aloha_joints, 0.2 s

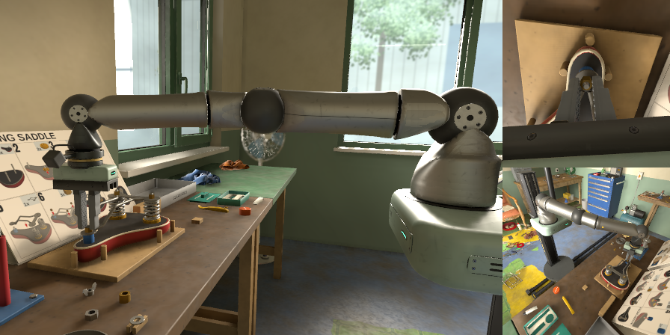R joints 2 88 79 31 -80 86 107, 754 164 91, 0 0 -100, 98 21 0, 14. Torso joints 559. Base. Camera 270 707 313, 24 -96 -15, -97 -25 3
[0.034, 1.541, 1.381, 0.545, -1.394, 1.502, 1.864, 0.12, 0.559, 0.000, 0.000, 0.000]

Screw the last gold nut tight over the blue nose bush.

[0.033, 1.541, 1.381, 0.541, -1.392, 1.503, 1.866, 0.08, 0.559, 0.000, 0.000, 0.000]
